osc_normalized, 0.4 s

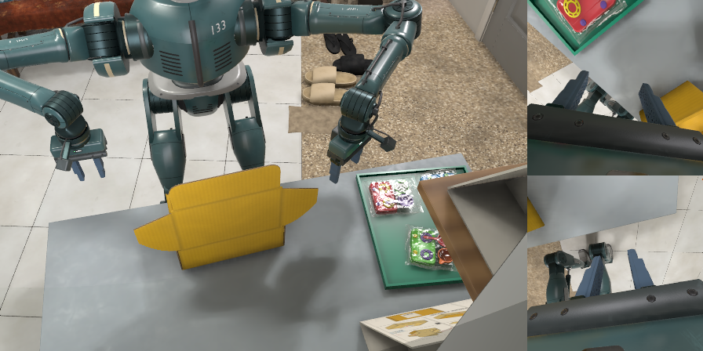R 344 -289 900, 0 0 -100, 1 -100 0, 37. L 434 309 881, 0 -1 -100, 59 -81 1, 75. Base. Camera 1147 -25 1824, -61 11 -79, 19 98 -1

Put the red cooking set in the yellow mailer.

[-0.002, -0.001, 0.002, 0.000, 0.000, 0.000, 0.33, -0.035, 0.170, -0.013, 0.001, 0.008, 0.445, -0.62, 0.000, 0.000, 0.000]
